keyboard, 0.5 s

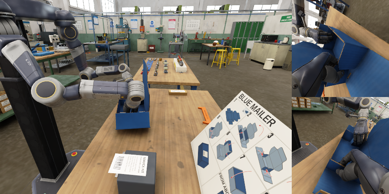R -105 415 644, -21 98 -1, -8 0 100, 0, tips 15 38 124, 21 49 125, 6 50 124, -13 50 123, -26 52 109. L -62 423 876, 50 87 -2, 3 0 100, 0, tips 17 -43 122, 21 -57 126, 2 -49 125, -11 -47 120, -27 -49 108. Base. Camera 1262, 0 41 91, 100 0 0

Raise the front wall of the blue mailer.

R> a23 r1 s4 e8 index 0 -2 -1 little 0 -1 0 L> d13 s3 e4 index 0 -2 1 middle 1 -2 2
